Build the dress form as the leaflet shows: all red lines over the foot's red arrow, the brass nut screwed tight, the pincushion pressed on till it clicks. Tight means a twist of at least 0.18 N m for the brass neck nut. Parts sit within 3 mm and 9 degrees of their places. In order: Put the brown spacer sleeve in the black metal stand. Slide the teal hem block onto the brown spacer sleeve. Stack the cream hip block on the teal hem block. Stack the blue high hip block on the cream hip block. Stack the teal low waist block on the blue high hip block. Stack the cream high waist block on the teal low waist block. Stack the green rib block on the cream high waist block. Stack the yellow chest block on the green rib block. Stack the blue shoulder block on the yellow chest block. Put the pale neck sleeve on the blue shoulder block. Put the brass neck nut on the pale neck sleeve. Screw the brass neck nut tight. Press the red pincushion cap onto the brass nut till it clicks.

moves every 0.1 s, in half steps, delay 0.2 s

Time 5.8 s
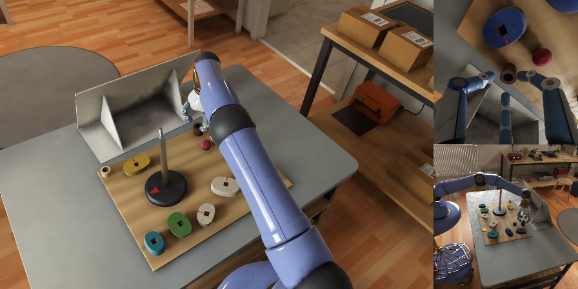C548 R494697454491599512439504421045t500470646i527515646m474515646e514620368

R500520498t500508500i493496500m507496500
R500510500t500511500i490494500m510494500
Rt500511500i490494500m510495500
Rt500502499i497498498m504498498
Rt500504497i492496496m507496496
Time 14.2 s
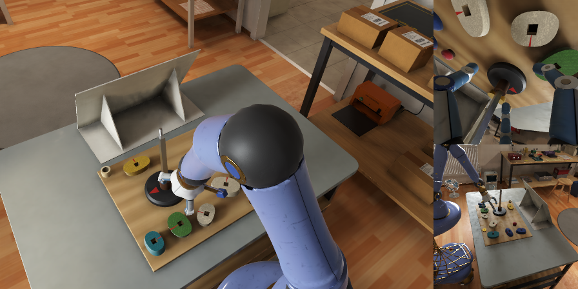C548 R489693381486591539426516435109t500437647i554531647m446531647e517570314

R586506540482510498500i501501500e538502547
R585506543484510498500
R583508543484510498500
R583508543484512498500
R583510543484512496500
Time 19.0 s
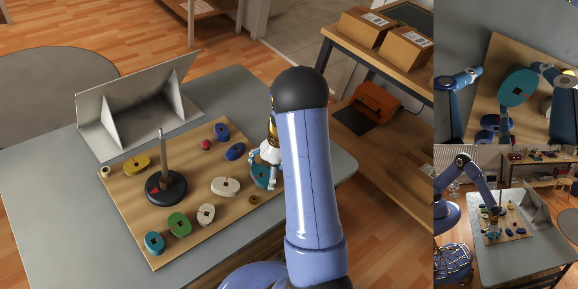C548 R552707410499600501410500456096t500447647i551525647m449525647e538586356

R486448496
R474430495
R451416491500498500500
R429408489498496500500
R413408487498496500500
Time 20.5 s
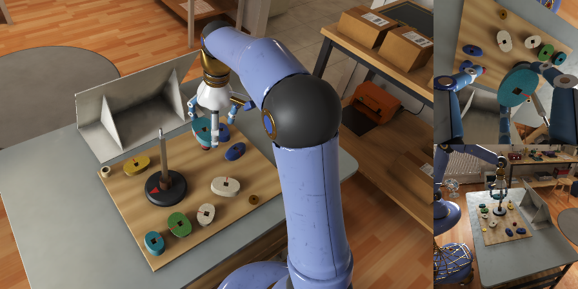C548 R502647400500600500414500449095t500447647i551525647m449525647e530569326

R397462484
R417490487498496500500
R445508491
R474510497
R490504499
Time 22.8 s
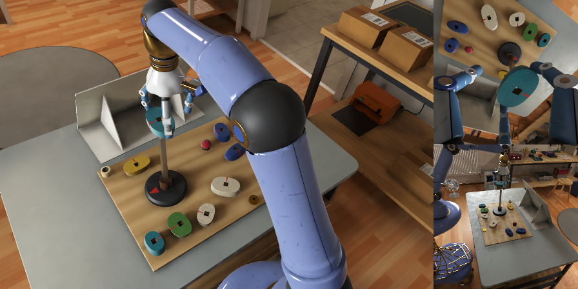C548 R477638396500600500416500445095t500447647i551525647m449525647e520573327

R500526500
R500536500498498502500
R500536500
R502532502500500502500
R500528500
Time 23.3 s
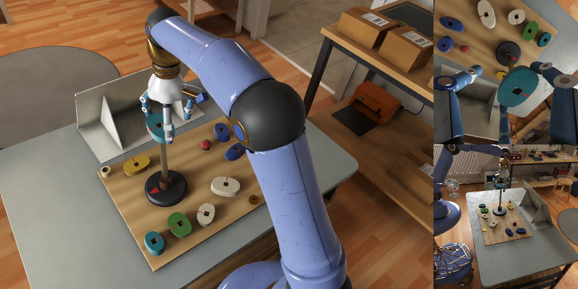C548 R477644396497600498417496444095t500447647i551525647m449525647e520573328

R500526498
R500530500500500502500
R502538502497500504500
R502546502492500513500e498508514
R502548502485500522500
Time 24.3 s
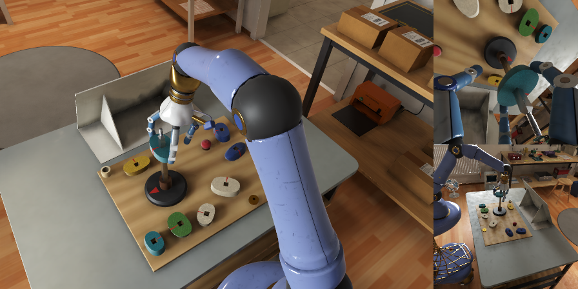C548 R477665396477596485420472446095t500447647i552524647m450524647e521576336

R502572500
R502576500
R502574500
R502572500
R500568500e483526522
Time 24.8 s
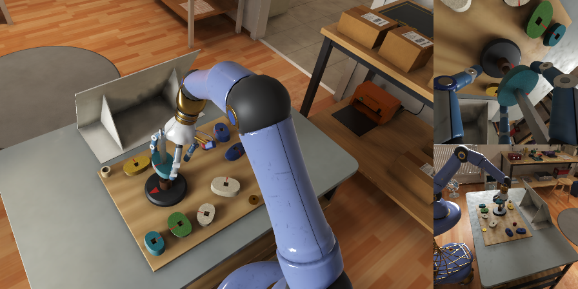C548 R477684396473594481422467447095t500447647i552525647m450524647e520582343

R500546500i486497500e486518512
R500522500
hold
hold
hold
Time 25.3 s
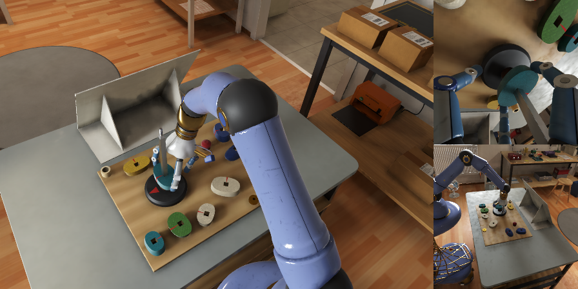C548 R476696397473594482422467447095t500447647i552525647m450524647e517587348

hold
hold
R500498500t500499500i488497500m511498500
Rt500495501i494500501m504501501
R500498500t500490500i502505500m497506500
Rt500489500i505507500m494508500
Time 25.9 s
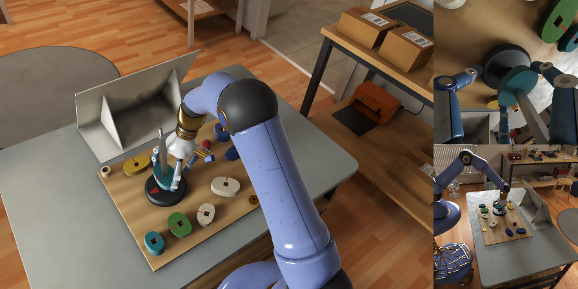C548 R476695397473594482422467447095t500446647i552525647m450524647e517587348

R500498500i505507499m494508499
Ri504506500
Ri501503500m498502500
Ri500501500
R502498500
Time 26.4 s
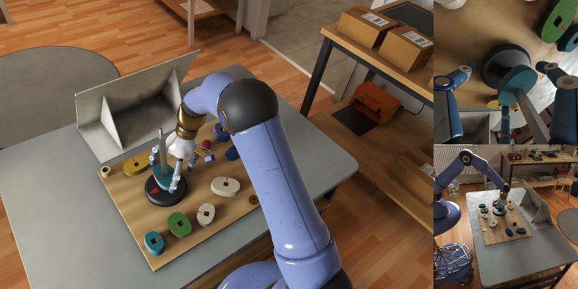C548 R476695397473594482422467447115t500435647i557533647m443533646e517587348

R507488505m501499500
R519476511502496500500t500501500i499499500
R542468518506486497500t500504500i495497501m504497501
R566472521513474496500t500500499i499499500m501500500
R584488519517462492500t500500499
R593506514522452489500t500499500
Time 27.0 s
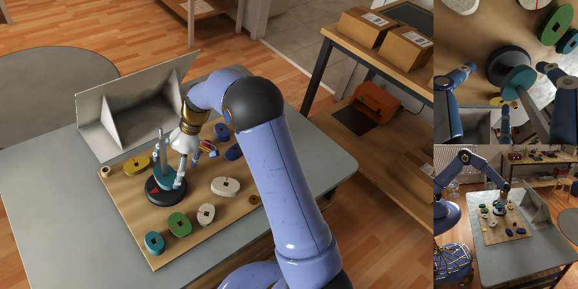C548 R481691399474595483424469443113t500436647i556532647m444532647e519585347

R594524508522444487500
R592532504522442485500
R589536502518444484500
R581534501516450484500
R561526500512460487500
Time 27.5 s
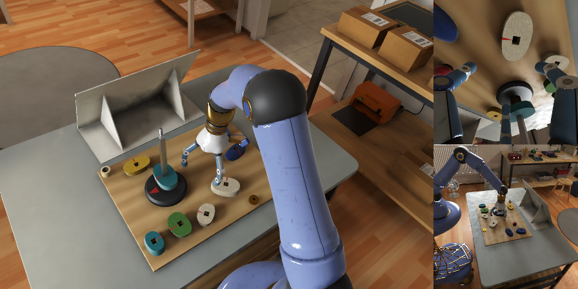C548 R504694403488599493453488412112t500436647i556532647m444533647e526581346

R540516501507474491500
R520508501505486495500
hold
R500500500500500498500
hold
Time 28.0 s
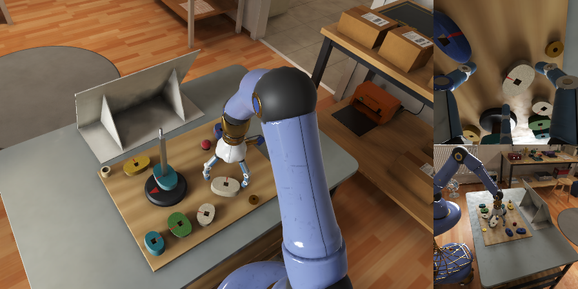C548 R519700403498600500482500402112t500436647i556532647m444533647e530580347

hold
hold
R500514500e513504512
R500528500e517512520
R500536500e515516524
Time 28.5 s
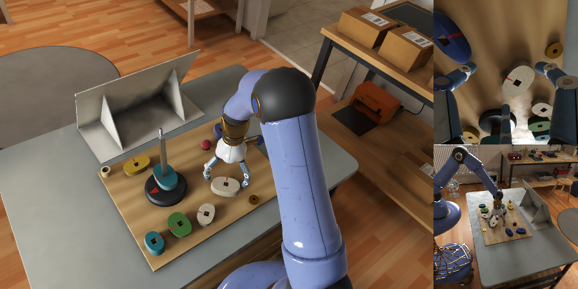C548 R519700403499600500482500402112t500436647i556532647m444533647e529580347

R498534500t500503500i498499500m502498500e511516524
R500522500t500509500i493496500m507496500e508510515
R502512500t500512500i490494500m510494500
Ri491495500m509494500
Rt500497500i498499500m501499500
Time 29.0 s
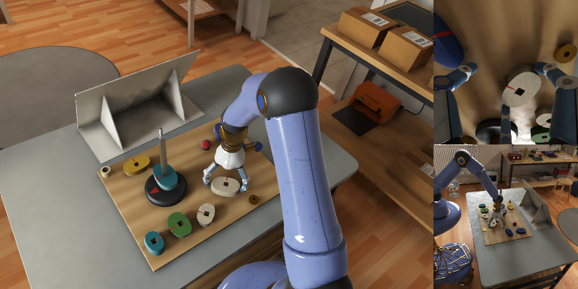C548 R519707403500600500482500402110t500437647i555532647m445532647e532584352

Rt500495500i494498500m506498500
Rt500499500i489495500m511496500
Rt500505500i487494500m513494500
hold
hold
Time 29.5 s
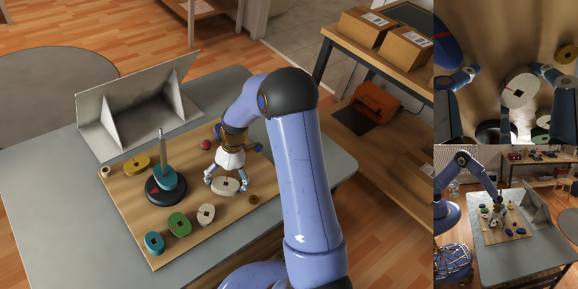C548 R519708403499600500482500402098t500444647i551527646m449527646e533584352

hold
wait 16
R498486500500502500500
R498470500500506500500
R494448499500520500500
R488434500500536500500
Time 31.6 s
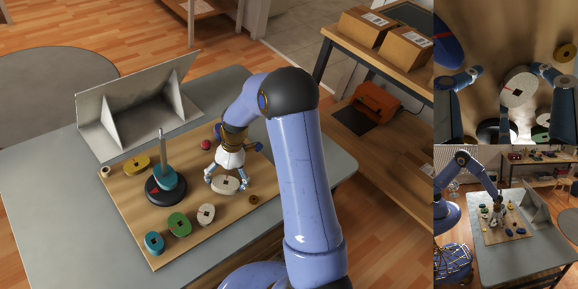C548 R519706403499600500481500402094t500448647i550525646m449525647e533583352

R478428501500558500500
R472430500500574500500
R470436500498582500500
R468440500498584500500
R468446500498586500500
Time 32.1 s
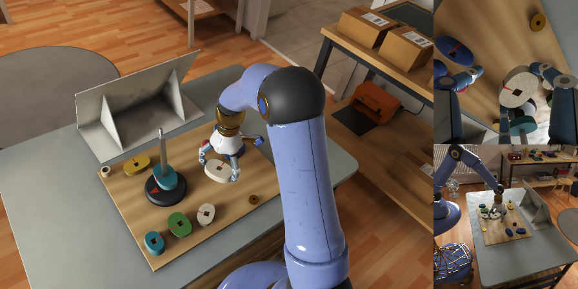C548 R514689403499600501439500421094t500448647i550525646m449525647e531577342

R468448500500584500500
R470448500500584500500
R468446500500586500500
R468444500498586500500
R468444500498586500500
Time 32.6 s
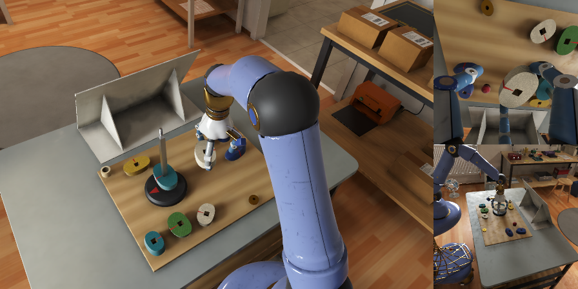C548 R506675403499600501401499485094t500448647i550525646m449525647e526574335

R468442500500586500500
R466442498500584500500
R464442495500584500500e476500481
R462442495500586500500
R461444491500586500500
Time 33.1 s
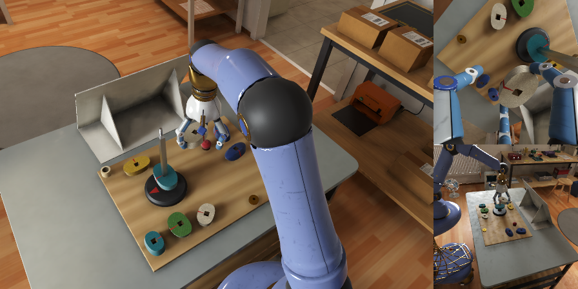C548 R498661402499600500415499552094t500448647i550525646m449525647e522573329

R461446491498584500500
R457448488498584500500
R453450486500586500500
R452454482500586500500
R452460480500584500500
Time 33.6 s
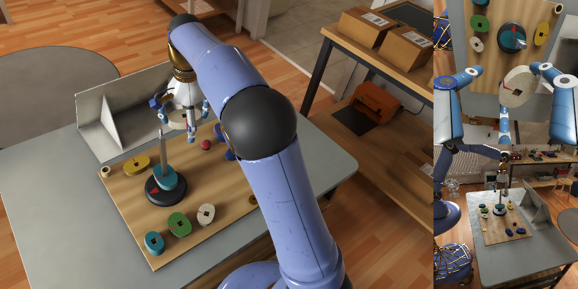C548 R487646399499600500482500598094t500448647i550525646m449525647e517573325

R450470479500584500500
R449478477500586500500
R451490473500584500500
R455500474500576500500
R464506479500560502500e474512482
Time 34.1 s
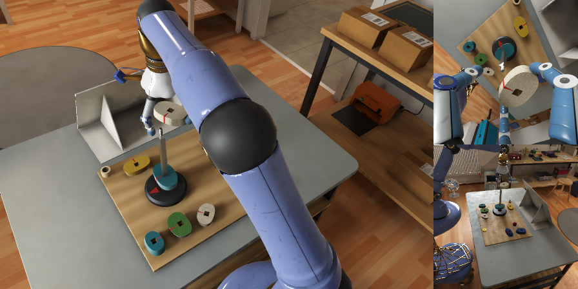C548 R475637394499600500549500587094t500448647i550525646m449525647e510575321

R476510485500542502500
R489506492500522500500
R498502498
hold
R500500500
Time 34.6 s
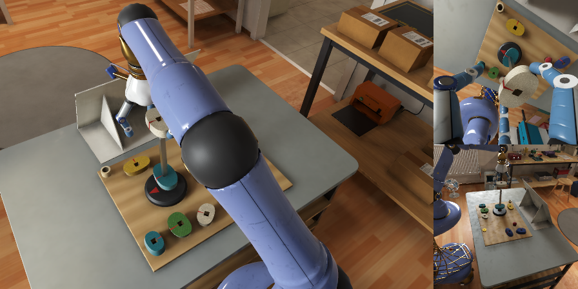C548 R467639389499600500584501555094t500448647i550525646m449525647e505578318

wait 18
R500506500502500498500
R500516500505502495500
R500528498505502495500
R500536498503500496500
R500538500
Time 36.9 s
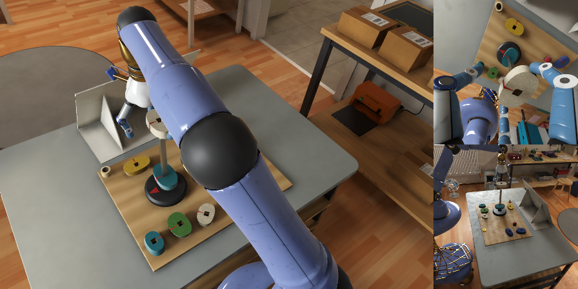C548 R467640389500600501584500555094t500448647i550525646m449525647e504578317

R500534500
R500528500502500500500
R500526498
R500532500503500496500
R500542500505500493500
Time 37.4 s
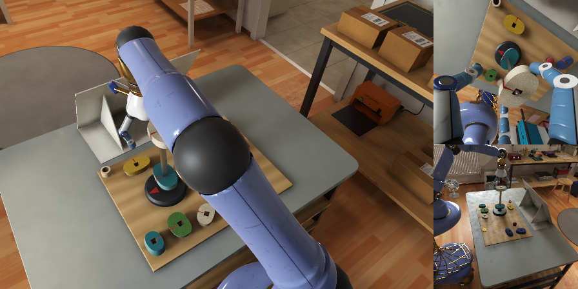C548 R467649389502600502584497554094t500448647i550525646m449525647e502579316

R498546500510500483500
R496548497515500476500
R496550497520500472500
R496552497520500474500
R498558500513500481500
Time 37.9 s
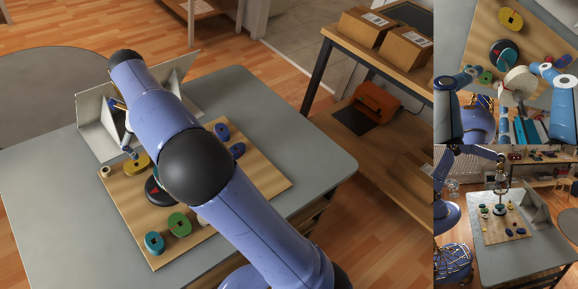C548 R467660389513599509583484554094t500448647i550524646m449524647e496584314

R500570500m512498500
R500576500
R500576500
R500576500
R500570500
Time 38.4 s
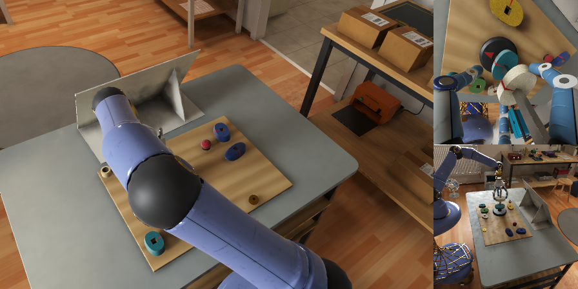C548 R467675389526595517580469551093t500448647i549524647m450524647e487593311

R500548500
R500522500
R500506500
hold
hold
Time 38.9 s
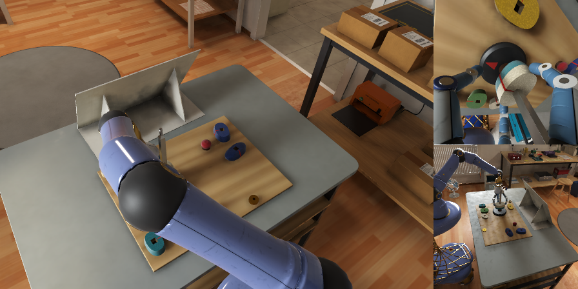C548 R467691389526595517580469551093t500448647i549524646m449524647e483598313

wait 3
R500502500t500499500i490498500m511498500
R500500500500500500500t500495500i496501501m505501501
Rt500491500i503505501m498505501
R500500500t500490500i505507500m495506500
Ri505507500m496506500
Ri504504499m497504499
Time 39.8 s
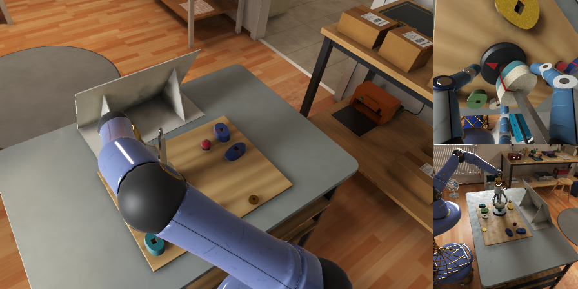C548 R466691389526595518580468551101t500441647i551527647m448528647e483598312

Ri502501500
Rm500500499
R498496500
R490486499
R473474503500504498500t500503500i498499500m503498501
R445466517501508492500t500509500i493496500m508495501
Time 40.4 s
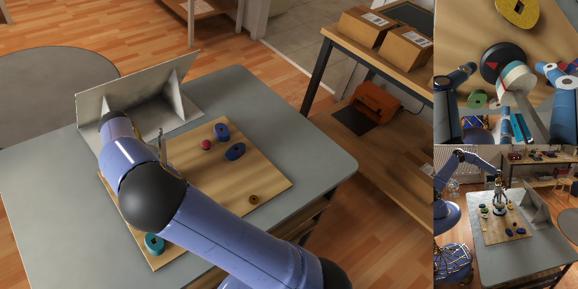C548 R467691389526595518580468551111t500437647i555532647m445532646e483598312

R427464537502512488500t500512500i490494500m511493501
R437476568501512490500i490494500m510494500
R467488595t500505500i490494500m510495500
R520502606500498502500t500503500i490494500m504498500
R563510601499490510500t500504500i496498500m504498500
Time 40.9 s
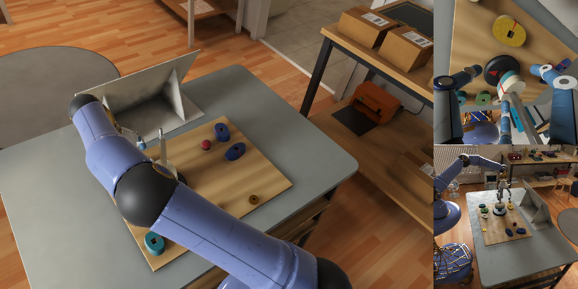C548 R455683394533593517581463546093t500446647i548528647m453527647e479609322

R589514590498484514500t500506500i496498500m504498500e532474536
R598516585500482516500t500504500
R600520582500482516500t500505500
R602520580500482516500t500503499i495497499m504497499
R599524578500482514500t500502500i499499500m500499500
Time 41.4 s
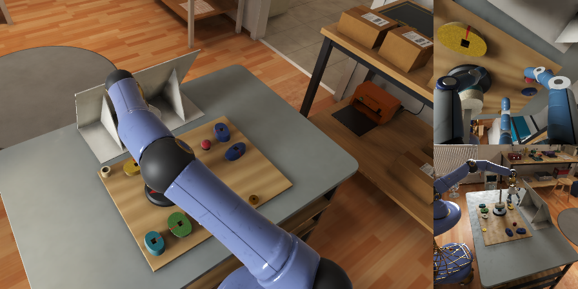C548 R468685421525595518579469552073t500454647i538522647m462522647e486611338

R596526579502484514500t500501500
R596528581502484514500m499501500
R596530581502482514500i501501500
R593530579502482514500
R589528574502484514500
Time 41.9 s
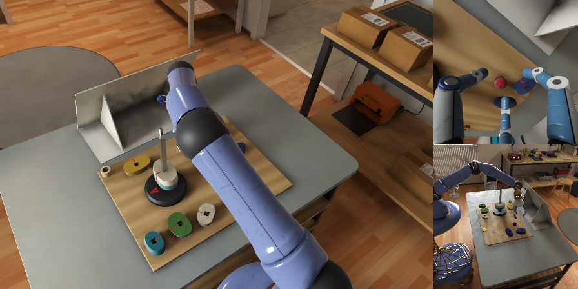C548 R490691440511597520575478563069t500457647i536521647m463521647e501608353

R571522558503488510500
R551514541503492508500
R525508522
R509502507502498502500
R500500500
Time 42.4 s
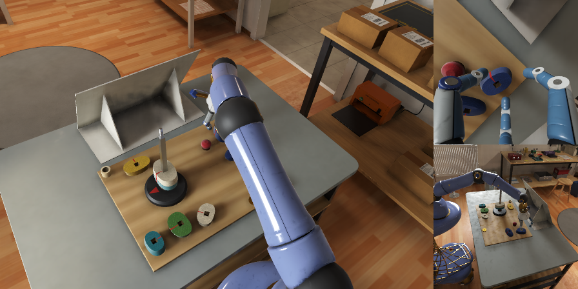C548 R512698459498597523567485572069t500457647i537522647m463521647e518613368

hold
hold
R500514500
R498528498
R500536500
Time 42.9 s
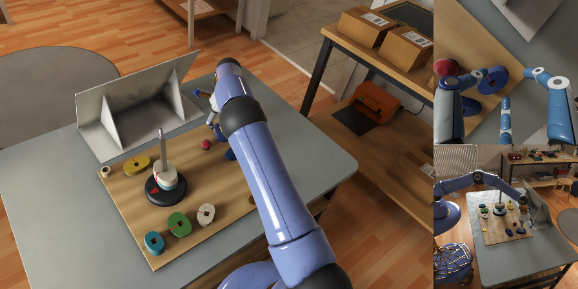C548 R513698460497597523567485573069t500457647i537522647m463521647e519614369

R500534500t500503500i497498500m502499500
R500522500t500509500i493496500m507496500
R500510500t500512500i489494500m510494500
Rt500505500i496498500m504498500
Rt500503499i496497499m504497499
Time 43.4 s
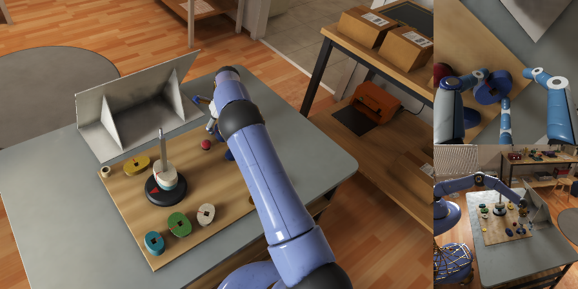C548 R513705460497597523567485573067t500459647i536521647m464521647e519617370

Rt500506497i494496497m508494497
Rt500506498
Rt500508498i494496498m509492497
hold
Ri498499500m507491498
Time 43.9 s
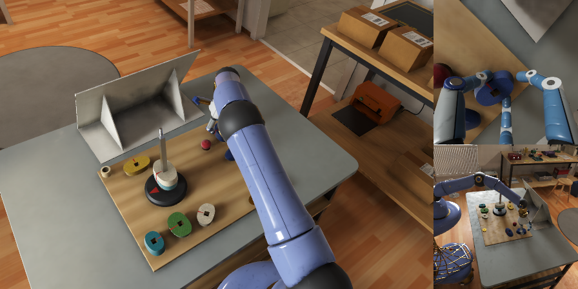C548 R513706460497597523567485573050t500465646i525514645m470520646e519618370

hold
hold
R500486500
R498468498
R491446489500498500500m506490497
R483428478e484454472
